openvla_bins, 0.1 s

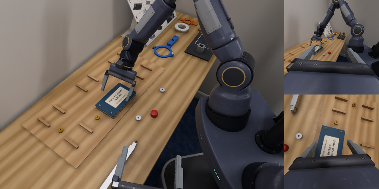R -117 -6 858, -36 88 30, -92 -39 3, 106. L 21 142 443, 15 -66 74, 99 16 -6, 110. Base. Camera 731, 4 -63 -77

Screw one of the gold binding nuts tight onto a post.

119 137 121 150 100 109 153 128 128 128 128 128 128 255 128 128 128
